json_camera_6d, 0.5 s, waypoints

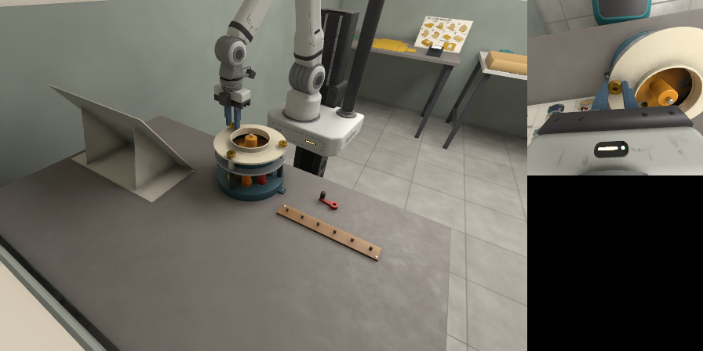R -103 -175 855, -5 77 63, 82 39 -41, 24. Base. Camera 578, 5 -77 -63
{"arm": {"position": [-0.103, -0.175, 0.855], "rotation": [0.563, -0.501, 0.657, 0.825, 0.386, -0.413], "gripper": 0.024}, "base": [0.000, 0.000, 0.000]}

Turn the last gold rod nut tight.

{"arm": {"position": [-0.102, -0.174, 0.854], "rotation": [-0.019, -0.632, 0.775, 0.999, 0.024, 0.044], "gripper": 0.039}, "base": [0.000, 0.000, 0.000]}
